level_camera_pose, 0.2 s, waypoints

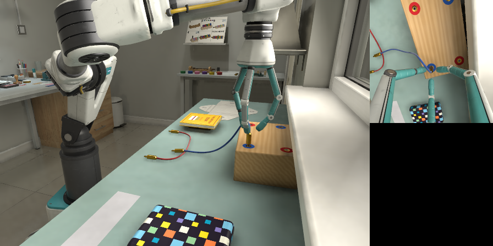R 160 203 572, 0 100 0, 49 0 -87, 29, tips 0 -21 199, 18 10 199, -18 10 199. Base. Camera 340, 0 32 95, 100 0 0
R540551393500600500549500413029t500500500i500500500m500500500 B500500500

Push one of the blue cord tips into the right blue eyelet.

hold
